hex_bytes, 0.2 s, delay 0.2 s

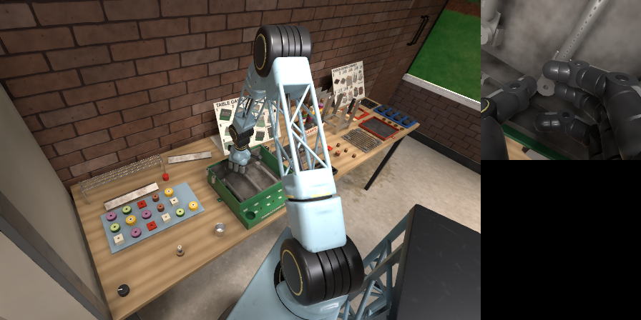R 77 875 874, 7 99 15, -42 17 -89, 20, tips 0 -42 176, 30 -11 159, 0 2 171, -30 -19 145. Base. Camera 947, 6 68 73, 100 -9 0

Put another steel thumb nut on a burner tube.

8068048277D47F8801F73800800800800800800800800800800800800800800800
